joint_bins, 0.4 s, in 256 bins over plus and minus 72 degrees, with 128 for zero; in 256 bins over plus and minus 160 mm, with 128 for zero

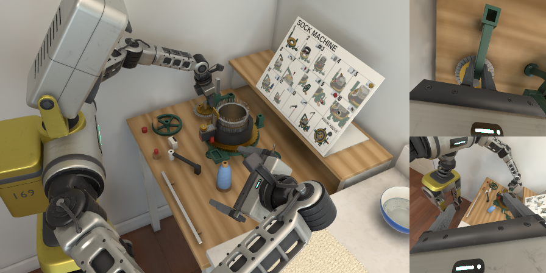R joints 107 69 -87 90 -21 99 -107, 357 -238 468, -34 81 -48, 66 57 49, 110. L joints 72 53 -100 48 98 -50 3, 545 499 46, 24 3 -97, 13 -99 0, 16. Torso joints 479. Base. Camera 170 -702 1061, 20 69 -69, 96 -28 0

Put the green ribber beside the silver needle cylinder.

130 128 126 128 129 128 128 255 149 137 125 142 123 108 162 0 126 128 128 128
